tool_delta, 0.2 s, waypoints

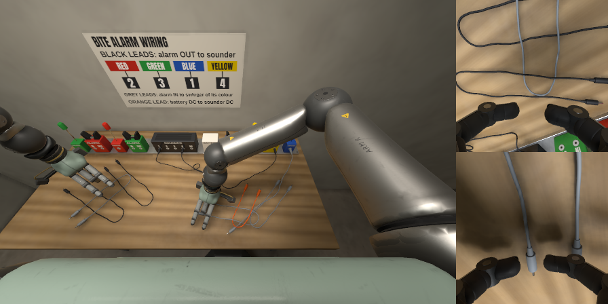R -82 640 236, -19 98 1, -30 -5 -95, 22, tips 0 -21 128, 23 103 129, 0 19 130, -23 103 129. L -518 533 297, 13 99 8, -77 5 64, 24, tips 0 22 129, 23 -101 131, 0 -20 131, -23 -102 130. Base. Head 0 52. Camera 660, 0 79 62, 100 0 0

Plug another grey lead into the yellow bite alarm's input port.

R501500511500501500495t500502499i500499500m500496498r500499501 L500500500500500500499t500500500i500497497m500500500r500500499 B500500500 E499500
